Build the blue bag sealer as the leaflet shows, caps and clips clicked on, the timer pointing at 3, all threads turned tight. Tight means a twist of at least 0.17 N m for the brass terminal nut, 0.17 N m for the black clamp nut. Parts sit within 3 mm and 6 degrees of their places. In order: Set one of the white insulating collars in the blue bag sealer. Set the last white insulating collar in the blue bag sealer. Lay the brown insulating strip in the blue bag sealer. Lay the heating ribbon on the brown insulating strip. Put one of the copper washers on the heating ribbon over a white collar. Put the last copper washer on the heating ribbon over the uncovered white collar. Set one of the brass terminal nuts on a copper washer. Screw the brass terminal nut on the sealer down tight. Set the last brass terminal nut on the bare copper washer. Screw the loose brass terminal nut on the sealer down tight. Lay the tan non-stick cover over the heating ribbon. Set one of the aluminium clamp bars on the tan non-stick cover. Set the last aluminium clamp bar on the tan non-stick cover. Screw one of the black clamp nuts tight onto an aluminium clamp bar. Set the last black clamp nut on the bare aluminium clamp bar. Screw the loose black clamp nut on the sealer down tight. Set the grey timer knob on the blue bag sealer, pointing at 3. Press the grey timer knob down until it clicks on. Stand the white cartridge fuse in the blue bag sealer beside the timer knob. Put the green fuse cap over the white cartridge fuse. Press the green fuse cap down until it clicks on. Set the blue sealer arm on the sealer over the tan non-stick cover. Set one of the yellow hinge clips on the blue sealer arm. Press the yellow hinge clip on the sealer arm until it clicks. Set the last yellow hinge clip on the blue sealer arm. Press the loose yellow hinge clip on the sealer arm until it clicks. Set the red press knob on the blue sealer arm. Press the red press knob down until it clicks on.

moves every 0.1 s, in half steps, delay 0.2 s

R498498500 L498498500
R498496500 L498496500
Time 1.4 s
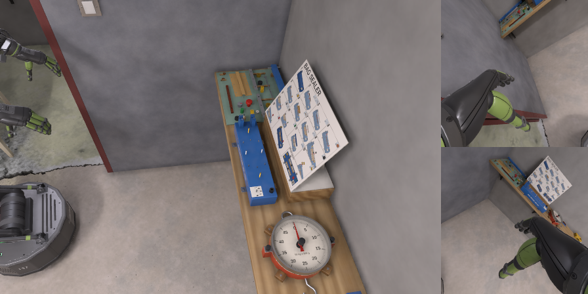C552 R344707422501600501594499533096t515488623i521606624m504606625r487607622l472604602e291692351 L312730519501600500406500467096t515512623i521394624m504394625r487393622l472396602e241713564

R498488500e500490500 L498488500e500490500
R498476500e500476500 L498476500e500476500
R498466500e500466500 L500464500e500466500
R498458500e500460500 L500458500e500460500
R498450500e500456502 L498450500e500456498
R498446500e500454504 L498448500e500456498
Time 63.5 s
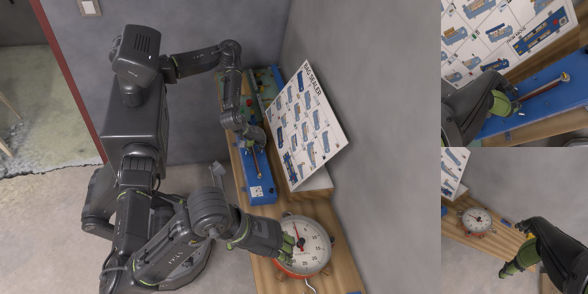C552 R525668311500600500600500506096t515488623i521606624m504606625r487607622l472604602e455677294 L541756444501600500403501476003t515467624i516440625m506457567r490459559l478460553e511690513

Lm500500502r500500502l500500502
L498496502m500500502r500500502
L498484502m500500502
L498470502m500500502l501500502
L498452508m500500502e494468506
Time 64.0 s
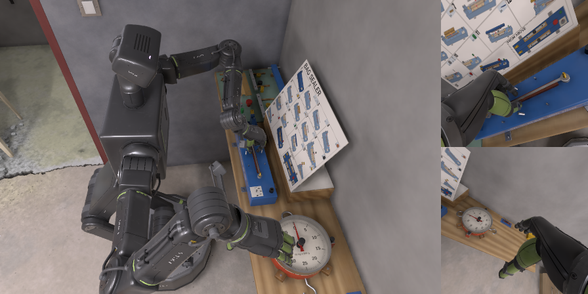C552 R525668311500600500600500506096t515488623i521606624m504606625r487607622l472604602e455677294 L540755444501600500403501476004t515468625i515439625m507457571r490460566l478461558e511690513

L495442518502498500500m500500502e491462510
L488452543504494502500e482470527
L484472571506488502500e471476548
L479488593508486504500
L476488603510484505500
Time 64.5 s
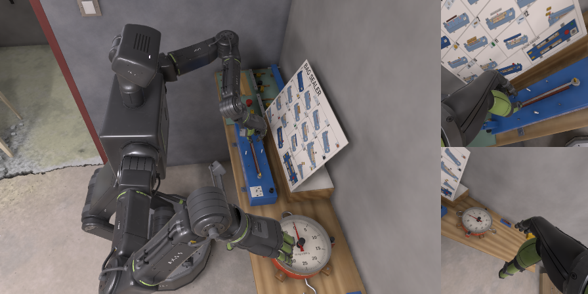C552 R525668311500600500600500506096t515488623i521606624m504606625r487607622l472604602e455677294 L539743453501600502404501471004t515468625i515439625m507457574r490459566l479461559e507682520

L476490605510484505500
L476494605510484505500
L476494603510482505500e443494557
L474496605510482505500e437496555
L474502605510484505500e433506552
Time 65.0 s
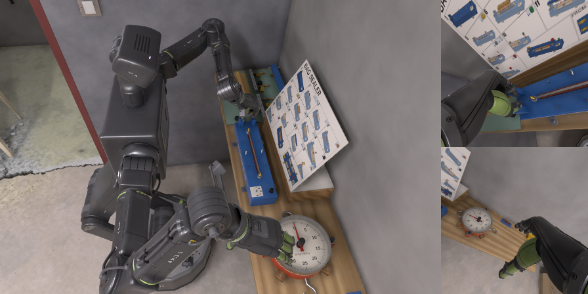C552 R525668311500600500600500506096t515488623i521606624m504606625r487607622l472604602e455677295 L533741478496599510409501459004t515468625i515439625m507457574r490459566l479461559e495682535

L476506605510484507500e429510552
L476510605510484507500
L476514605510484507500
L476518603510482507500
L476522603510482507500
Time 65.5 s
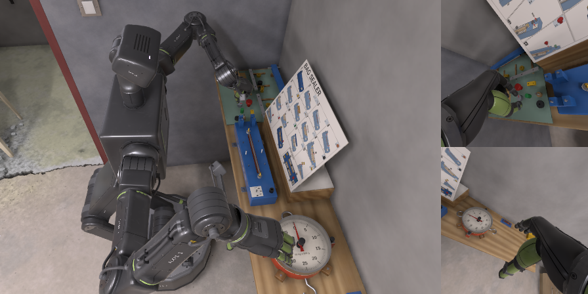C552 R525668311500600500600500506096t515488623i521606624m504606625r487607622l472604602e455677295 L526744510488598518417500444004t515468625i515439625m507457574r490459566l479461559e472684553

L478524601508484506500
L478526601508484506500
L478526603508484506500
L478526601508484506500
L476526601508484506500
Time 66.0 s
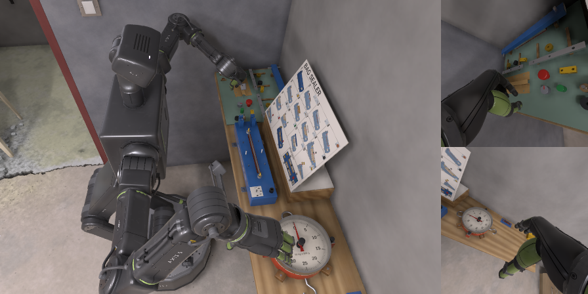C552 R525668311500600500600500506096t515488623i521606624m504606625r487607622l472604602e455677295 L521750535479595522427499432004t515468625i515439625m507457574r490459566l479461559e458690558

L478524601508484506500
L478524601508484508500
L478524601508484508500
L479524599508484506500
L479524595508484506500
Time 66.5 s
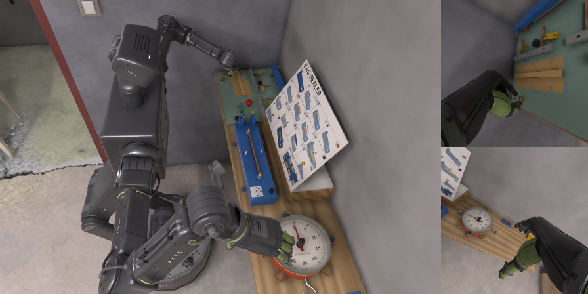C552 R525667311501600500600499506096t515488623i521606624m504606625r487607622l472604602e455677295 L514758566467591524439499421004t515468625i515439625m507457574r490459566l479461559e445694560

L484522575506488506500
L489520553504492504500
L497524526502496502500
L500526508e512496501
L500514500e508496500
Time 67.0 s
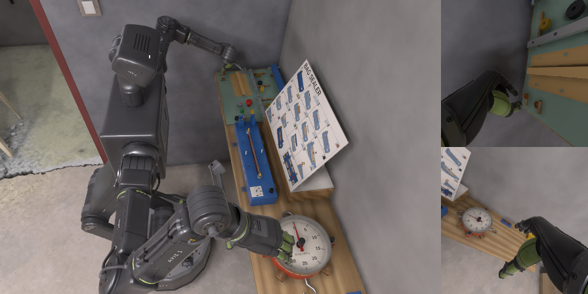C552 R525667311501600500600499506096t515488623i521606624m504606625r487607622l472604602e455677295 L510764584461589524448499415004t515468625i515439625m507457574r490459566l479461559e444695560

Le502498502
L498500498
hold
Lt500506500i499494500
hold
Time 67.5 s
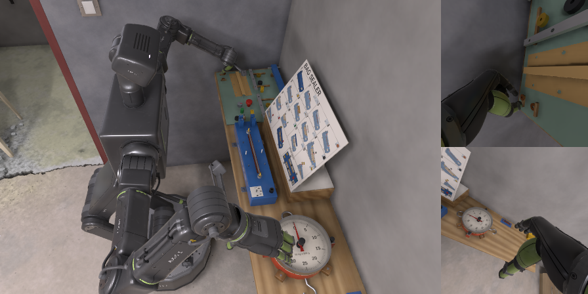C552 R525667311500600500600500506096t515488623i521606624m504606625r487607622l472604602e455677294 L511767584461589524448500415004t515468625i515439625m507457574r490459566l479461559e446694560

Li500494500
hold
hold
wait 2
L500502500
L502506500500500498500
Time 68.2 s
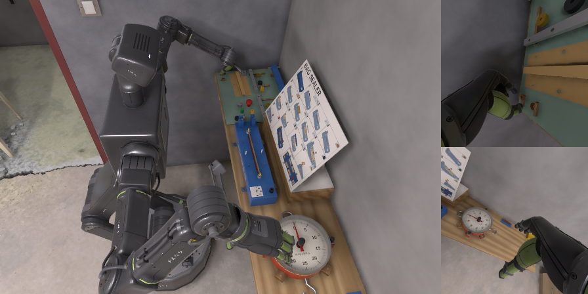C552 R525667311500600500600500506096t515488623i521606624m504606625r487607622l472604602e455677294 L511767584460589524448500415013t515473625i515433625m507457574r490459566l479461559e446694560

L502510498
L502514498
L500512500
L500510500
hold
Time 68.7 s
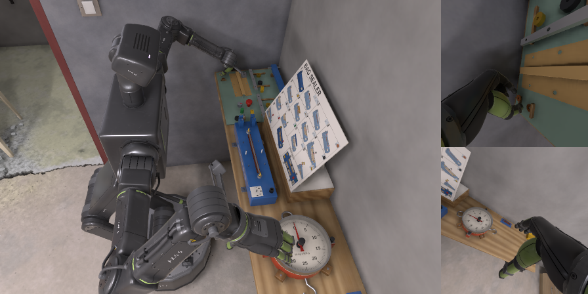C552 R525667311500600500600500506096t515488623i521606624m504606625r487607622l472604602e455677294 L511770584461589524448500415013t515473625i515433625m507457574r490459566l479461559e447694560

hold
L498498500
hold
hold
hold
L500498498
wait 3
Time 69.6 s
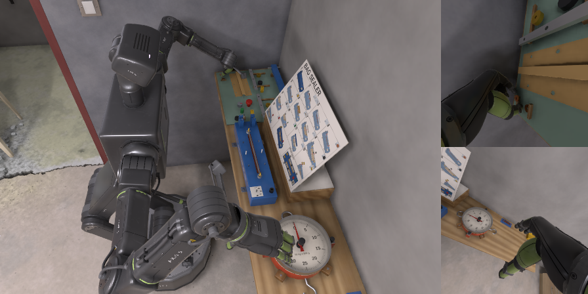C552 R525667311500600500600500506096t515488623i521606624m504606625r487607622l472604602e455677294 L511771584461589524448500415013t515473625i515433625m507457574r490459566l479461559e447695560

Lt500493500i500504500
hold
Li500504500
Lt500494500i500504500
Lt500495500i500504500
Lt500495500i500505500
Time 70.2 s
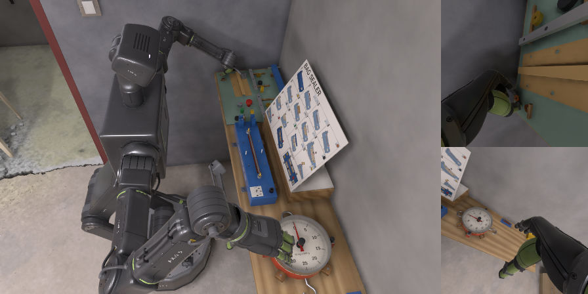C552 R525667311500600500600500506096t515488623i521606624m504606625r487607622l472604602e455677294 L511771584461589524448500415005t515467625i516436625m507457574r490459566l479461559e448695560

Lt501496499i501504499m500500499r500500499
Lt501494498i501506498m500500497r500500497l500500498
hold
Lt501491497i501508498m500500497r500500497l500500497
Lm500500497r500500497
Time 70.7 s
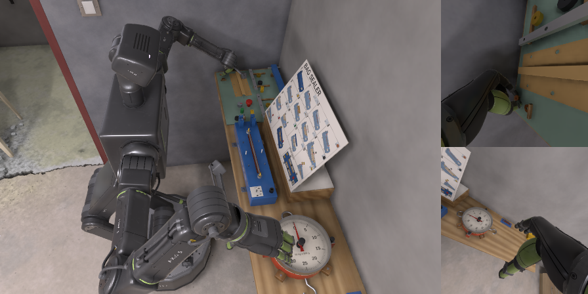C552 R525667311500600500600500506096t515488623i521606624m504606625r487607622l472604602e455677294 L511771584461589524448500415002t515465625i516439625m507456572r490459564l479461558e448695560

Lm500500497r500500497l501499498
hold
L498494498t501492498m500500497r500499498l500499498
L498484498
L500470496
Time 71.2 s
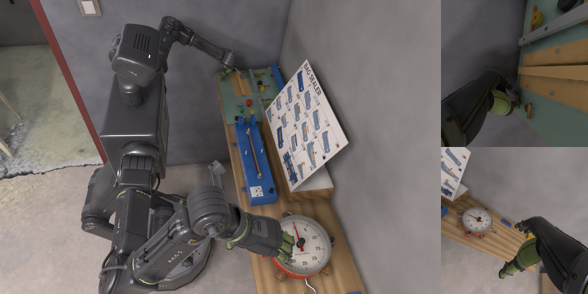C552 R525667311500600500600500506096t515488623i521606624m504606625r487607622l472604602e455677294 L511771584461589524448500415001t515464625i516438626m507456569r490459561l479460555e448695560

L501460488502502500500
L506458466502508500500
L514468435500514500500
L519474413500518500500
Re500502500 L519476401500522500500e524490497
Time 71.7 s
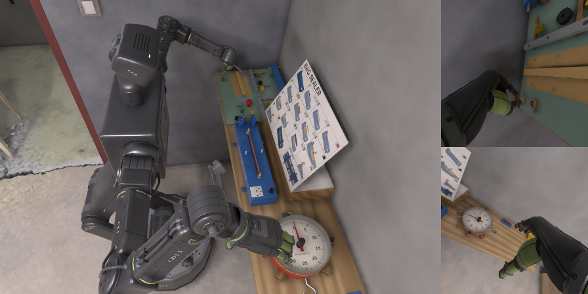C552 R525667311500600500600500506096t515488623i521606624m504606625r487607622l472604602e455677294 L512762578462589526444501417001t515464625i516439626m507456567r490459560l479460554e445694560

L522476397500522500500e532486496
L522476399500522498500e542490492
L520478399500522500500e546488493
L520476399500522500500e557486487
L522474397500524500500e563482483
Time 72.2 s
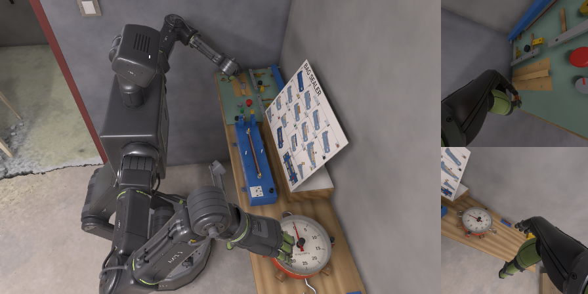C552 R525668311500600500600500506096t515488623i521606624m504606625r487607622l472604602e455677294 L518756551470589534428502430001t515464625i516439626m507456567r490459560l479460554e452692559

L522476397500524500500e571484476
L522476399500522500500e578482468
L522476399500522500500e580480462
L520476399500522500500e578482458
L520476399498522500500e577482450
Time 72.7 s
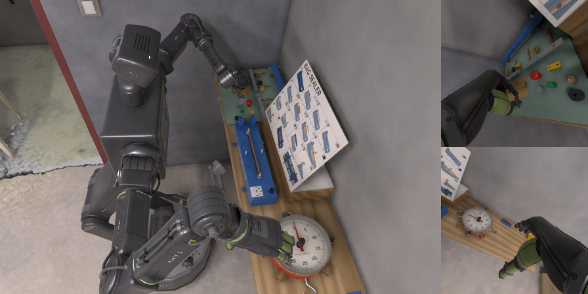C552 R525667311500600500600500506096t515488623i521606624m504606625r487607622l472604602e455677295 L524749523478589541415503448001t515464625i516439626m507456567r490459560l479460554e470687554

L520476399498522500500e575484446
L519476401500522498500e574470436
L519478401500522498500e570454424
L520478399500524500500e563444415
L517484403500522500500e555460419
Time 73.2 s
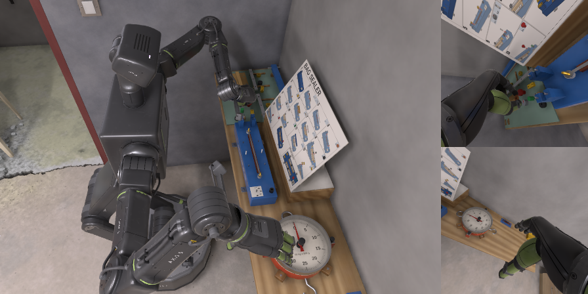C552 R525668311500600500600500506096t515488623i521606624m504606625r487607622l472604602e455677294 L531743492489588545405504469001t515464625i516439626m507456567r490459560l479460554e496678535

L517494411498520500500e546486426
L512512433498516500500e535504446
L506532462498510498500
L501542484
L498538496500502500500
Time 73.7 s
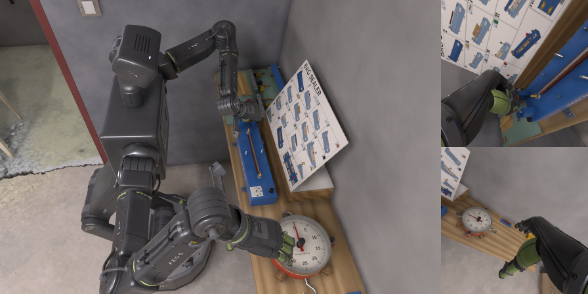C552 R525668311500600500600500506096t515488623i521606624m504606625r487607622l472604602e455677294 L535743472496588547401504485001t515464625i516439626m507456567r490459560l479460554e506674519

L498524502
L498508502
hold
hold
hold
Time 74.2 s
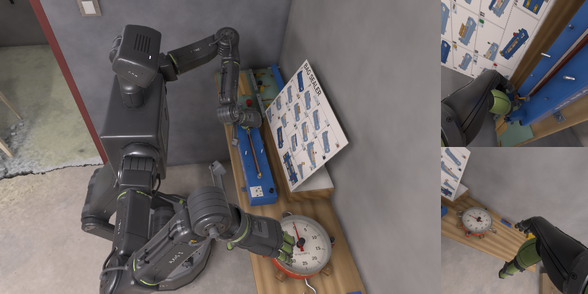C552 R525668311500600500600500506096t515488623i521606624m504606625r487607622l472604602e455677294 L535750470497588547401504486001t515464625i516439626m507456567r490459560l479460554e509679516

hold
hold
L498500504
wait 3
L498502504
L498506506
L498504506
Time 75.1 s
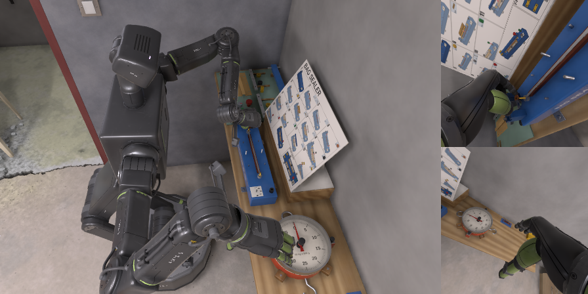C552 R525668311500600500600500506096t515488623i521606624m504606625r487607622l472604602e455677294 L535750471497588547401504486001t515464625i516439626m507456567r490459560l479460554e509679516

hold
hold
hold
L498502500
L500508500
L500514502
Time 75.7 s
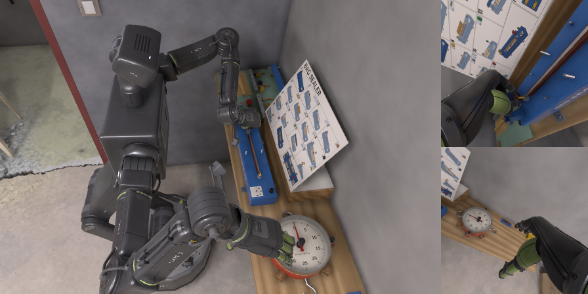C552 R525668311500600500600500506096t515488623i521606624m504606625r487607622l472604602e455677294 L535751471497588547401504486001t515464625i516439626m507456567r490459560l479460554e509680516

L498518502
L498518502
L498514502t503492498r499499499
L498506502
hold
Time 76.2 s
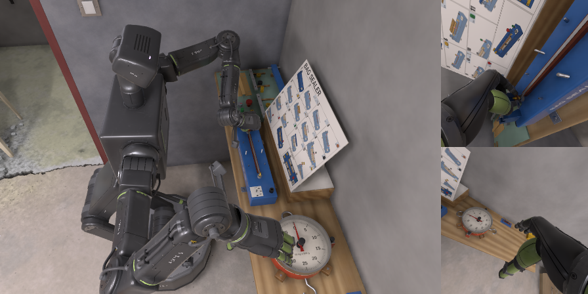C552 R525668311500600500600500506096t515488623i521606624m504606625r487607622l472604602e455677294 L536756471497588547401504486001t515464625i516439626m507456567r490459560l479460554e510682516

hold
Lt500496499i500504499
Lt499500500i500501500
Lt500502500i500498500
Lt500504500i500496500
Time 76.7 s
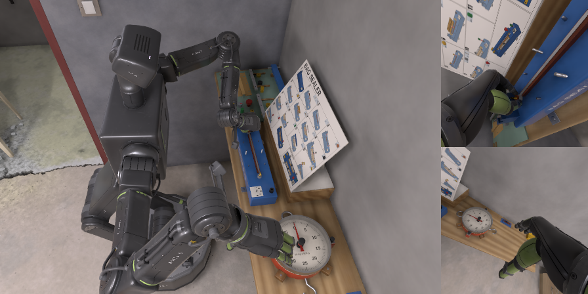C552 R525668311500600500600500506096t515488623i521606624m504606625r487607622l472604602e455677294 L536756471497588547401504486001t516464625i516439626m507456567r490458559l478460554e510683516

Lt500508499i500494499m500500502r500501501l500500501
Lm500499503r500500502l500501502
Lt500504500i499500500m500499504r500499503l501502503
Lt500501500m499499503r500500503l501501503
Li500502500
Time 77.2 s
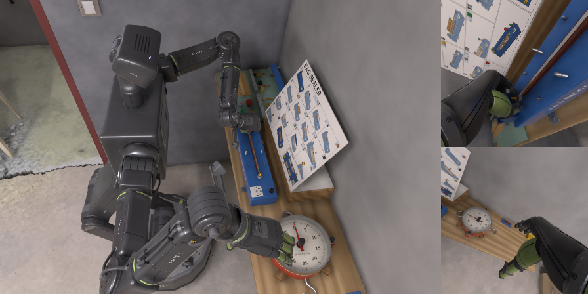C552 R525668311500600500600500506096t515488623i521606624m504606625r487607622l472604602e455677294 L536757471497588547401504486012t516471624i516433625m507456568r490459560l478460555e510683516

Lm500500502r500500502l500500502
Lm500500502r500500502
hold
Lm500500502l500500501
L498494502r500501501
L498484502m500501501e498486500
L498470502m500501501r500501501e496476502
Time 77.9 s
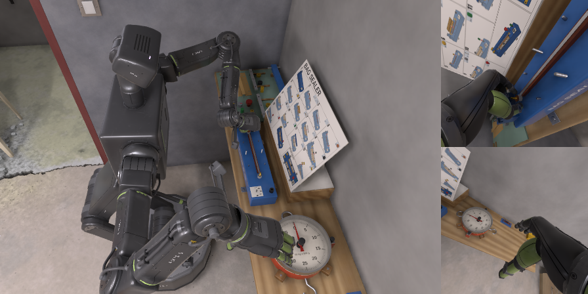C552 R525668311500600500600500506096t515488623i521606624m504606625r487607622l472604602e455677294 L536756471497588547401504486012t516472624i515434625m506456573r490458565l478461559e510683516

L498452502r500501501e492470506
L498450502e489468509
L498464502
hold
L498506502
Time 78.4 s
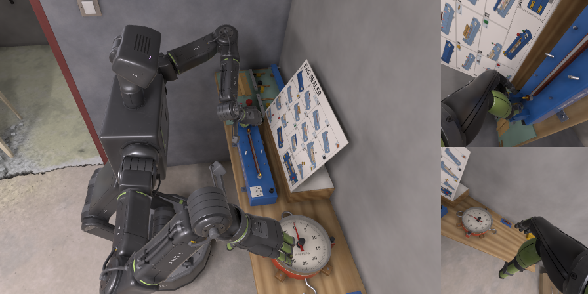C552 R525668311500600500600500506096t515488623i521606624m504606625r487607622l472604602e455677295 L535747471497588547401504486012t516472624i515434625m506457574r490460566l478461560e508677517

L498516502
hold
hold
hold
Li499499500
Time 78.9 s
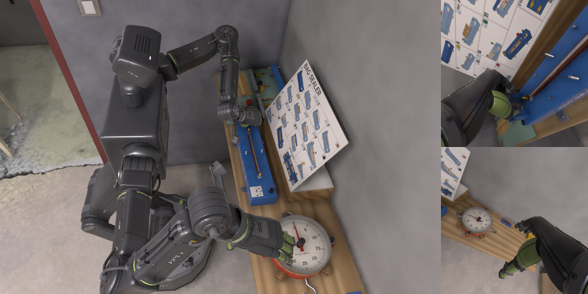C552 R525668311500600500600500506096t515488623i521606624m504606625r487607622l472604602e455677295 L536748471497588547401504486011t516472624i515434625m506457574r490460566l478461560e508677517

Lt499508502i499490502
Lt499522502i499476502
Lt500533500i500466499
Lt501532497i501471497
hold
Lt500509497
hold
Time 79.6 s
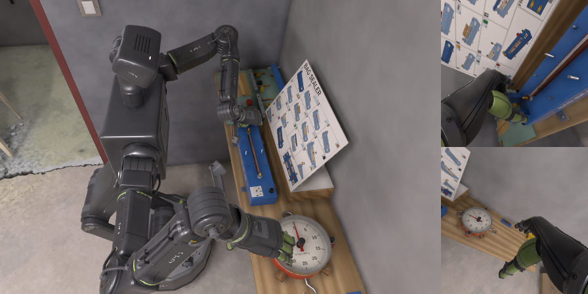C552 R525668311500600500600500506096t515488623i521606624m504606625r487607622l472604602e455677295 L536748471497588547401504486059t515503626i515401626m506457574r490460566l478461560e508677517

hold
hold
hold
hold
L495496516498500500500t500490502i500506501
L490492534496500500500t500483500i500512501
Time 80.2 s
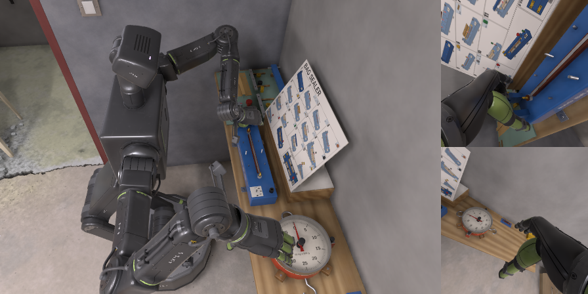C552 R525668311500600500600500506096t515488623i521606624m504606625r487607622l472604602e455677295 L535748471497588547401504486070t515512623i515397625m506457574r490460566l478461560e508677517

L483492559494500500500t500483496i500511500
L477494583494500500500t500487491
L475502599492500500500t500488484i499506492e419502598
L472510603490500499500t501489487i500495500e403510597
L470518603490500499500t501488491
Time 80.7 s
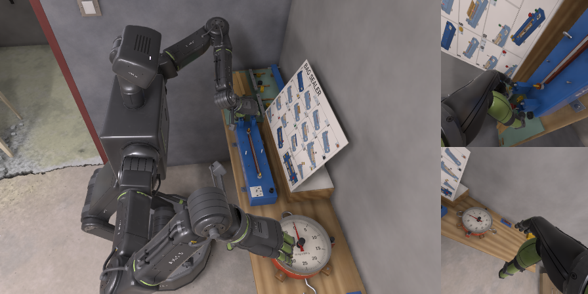C552 R525668311500600500600500506096t515488623i521606624m504606625r487607622l472604602e455677295 L532747488497591542401503486041t516489615i515410624m506457574r490460566l478461560e494677536

L470522601492500500500t501489497i500493503
L470522601492500500500t500494499e364554575
L472522603492500500500
L472524605492498500500t500501500
L472524603490498499500
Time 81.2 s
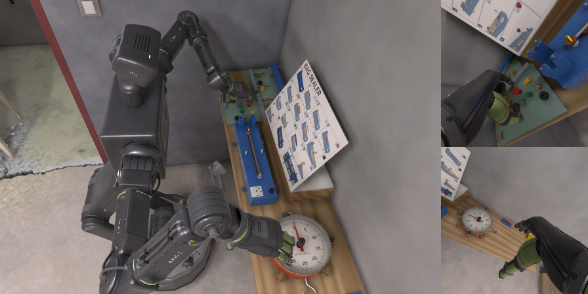C552 R525668311500600500600500506096t515488623i521606624m504606625r487607622l472604602e455677294 L524753516497594534401502486030t517476606i515404625m506457574r490460566l478461560e459688558

L472522603490500499500
L472522603492500500500
L472522601492500500500t499503500i500505501m500500499r500500499
L472522601492500500500t500501500i500505500m499500500r501500500
L472522601492500500500i500512490r500499500
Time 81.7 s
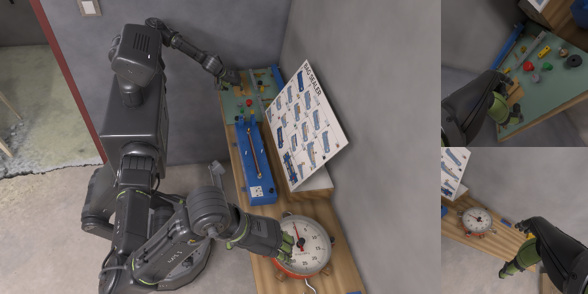C552 R525667311501600500600499506096t515488623i521606624m504606625r487607622l472604602e455677294 L518759541497596526401501485031t517477607i515404625m506457574r490460566l478461560e431696560

L474524601492500500500i500510487r500500501
L475522599492500500500t500499500i501510484e466504490
L477520593492500500500i501509490m501500500e476506493
L482522573494500500500i502510495
L487524549496500500500t500504500i502510499
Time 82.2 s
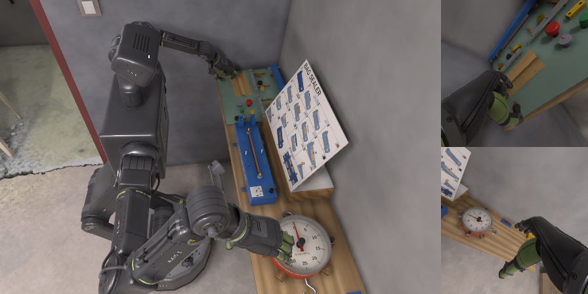C552 R525667311501600500600499506096t515488623i521606624m504606625r487607622l472604602e455677294 L511766568498598518401501485024t517478607i515421611m505457574r490460566l478461560e415699557

L495526524t500499499i500500499m500500499r500500499
L500526506t500499500i500503500m499500500
L500516498
Lt501496500
Lt500498499i500502499m501500500
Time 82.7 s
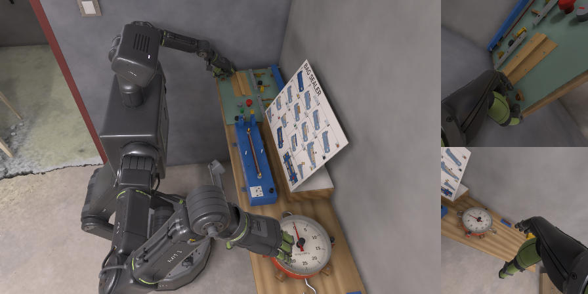C552 R525667311501600500600499506096t515488623i521606624m504606625r487607622l472604602e455677294 L509773577498599516401500485019t516477606i517430608m506457574r490460566l478461560e416699557

Lt501497500i500501500
Lt500500499i500503499
Lt500499500i500501500
L502498498i500502499m500500499l501499499
L504498498i500499501m499500500l501500500
Li500499500
L500500498m500500501
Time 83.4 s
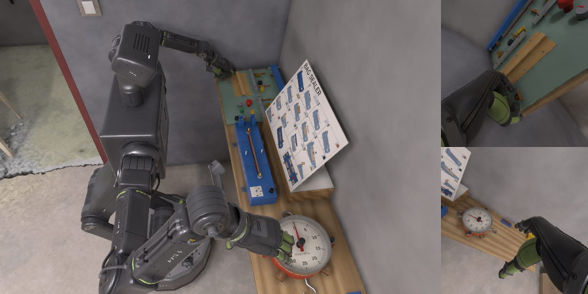C552 R525667311501600500600499506096t515488623i521606624m504606625r487607622l472604602e455677294 L509773577498599516401501485013t517474606i517434607m507457574r490460566l478461559e416699557

hold
hold
L500504502
L500510502502500498500
L500510502
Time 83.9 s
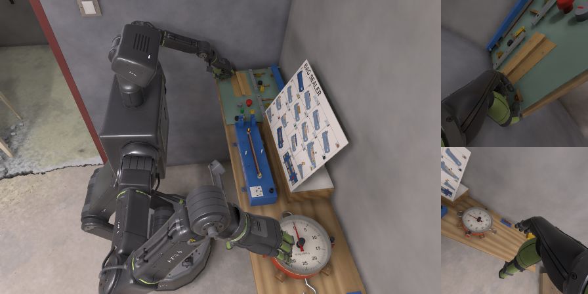C552 R525667311501600500600499506096t515488623i521606624m504606625r487607622l472604602e455677294 L509773576498599516401501485014t517473606i517433607m506457574r490460566l479461559e416699557

L500508500
hold
hold
Lt501496501i500504501
L500502500
Lt501496500
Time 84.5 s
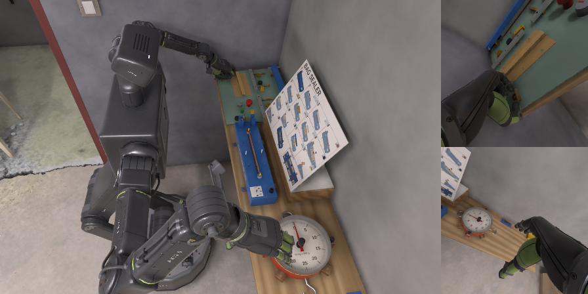C552 R525667311501600500600499506096t515488623i521606624m504606625r487607622l472604602e455677294 L509775577499599517401502485013t517473606i517433607m506457574r490460566l479461559e417699557

Lt500497500i500505501
hold
Lt500498500i500505501
Lt501497499i501505500
Li501505500
